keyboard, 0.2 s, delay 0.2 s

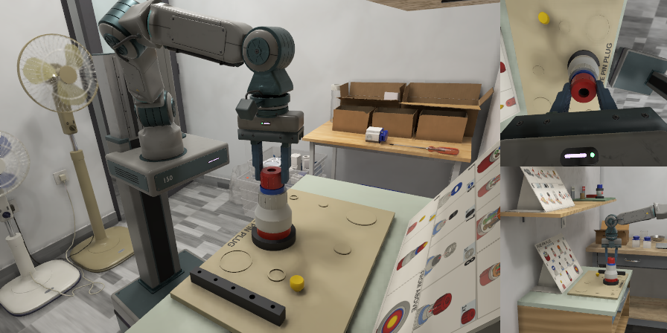R 28 237 534, 0 100 0, -92 0 38, 41. Camera 394, -2 38 93, 100 6 0

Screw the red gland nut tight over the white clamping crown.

> f1 e23 x10
